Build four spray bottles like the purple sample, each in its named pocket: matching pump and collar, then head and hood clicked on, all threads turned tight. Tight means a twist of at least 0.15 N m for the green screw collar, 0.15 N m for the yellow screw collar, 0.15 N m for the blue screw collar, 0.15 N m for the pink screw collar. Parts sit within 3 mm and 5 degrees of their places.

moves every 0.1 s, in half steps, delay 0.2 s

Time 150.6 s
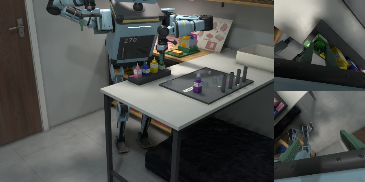C523 R428603732499600499405499468110e365570770 L545664752500600500455500411029e618599771

L500500500500618500500e497494499
L500500500500616500500
L498500501500618500500
L498500501500618500500e499502498
L500500500500618500500
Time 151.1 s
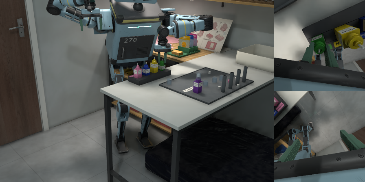C523 R428603732499600499405499468110e365570770 L544664752500600500400500500029e618598771

L500500500500618500500e500496500
L501500502500618500500
L501500502500618500500
L500502500500618500500e497498499
L500502500499616498500
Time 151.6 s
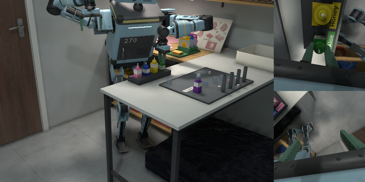C523 R428603732499600499405499468110e365571770 L544665752500600500455500590029e618599771

L501500502499618498500
L501500502500618500500e498498501
L500500500502618499500
L500502500502618499500
L500502500500618500500e500496500
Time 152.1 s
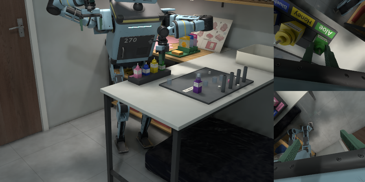C523 R428603732499600499405499468110e364570769 L544665752500600500561500580029e618599771

L501500502500618500500
L501500502500618500500
L500502500500618500500
L500502500500618500500e496498497
L500502500500618500500
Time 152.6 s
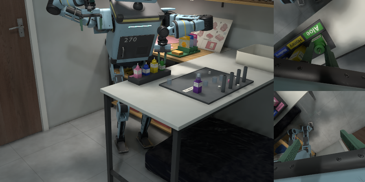C523 R428603732499600499405499468110e364570769 L544665752500600500598500482029e618598771

L500502500500610500500
L500502500500568500500e497496499
L500500500500526500500
hold
hold
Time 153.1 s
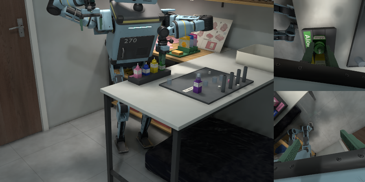C523 R428603732499600499405499468110e365571770 L544665752501600501542500409029e618598770

L500500500500500500512
L500498500500492500500
L500498500500450500500
L500498500500406500500
L500500500500386500500e500500500
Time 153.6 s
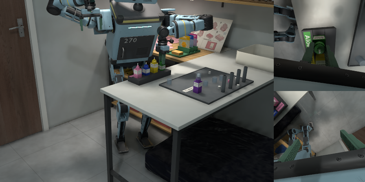C523 R428603732499600499405499468110e365571770 L544665752501600500546500411029e618598770

L500500500500382500500
L500500500500382500500
L500500500500382500500e503500501
L500500500498384501500
L500500500498382501500e501498502
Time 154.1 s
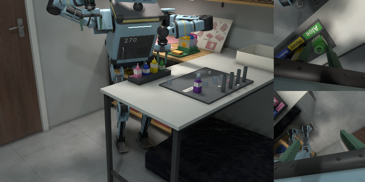C523 R428603732499600499405499468110e365570770 L544665752501600501600499498041e618599770

L500500500500382500500
L499500498501382502500e497498499
L500502500501382502500
L500500500500382500500
L498500501500384500500e496500497
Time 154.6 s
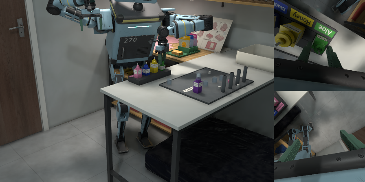C523 R428603732499600499405499468110e364570769 L544665752500600501546499589041e618598770

L500500500500384500500
L500500500500382500500
L500500500500382500500e497498499
L500500500500382500500
L500500500500382500500
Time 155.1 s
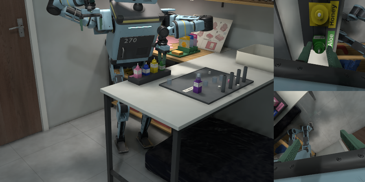C523 R428603732499600499405499468110e365571770 L544665752501600501441500581041e618599770

L500500500500382500500e500498500
L500500500500382500500
L500500500500382500500
L500500500500382500500
L500500500500382500500e500496500
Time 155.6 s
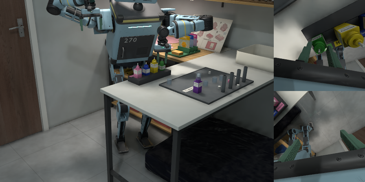C523 R428603732499600499405499468110e365570770 L544665752500600501401501483041e618599770

L500500500500382500500
L500500500500384500500
L500500500500392500483
L500500500500430500500e500496500
hold
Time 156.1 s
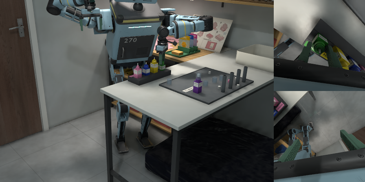C523 R428603732499600499405499468110e365570770 L544665752500600500471500404040e618599771

hold
L500500500500500500500
L500500500500500500495
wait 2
L500500500500550500500
L500502500500598500500
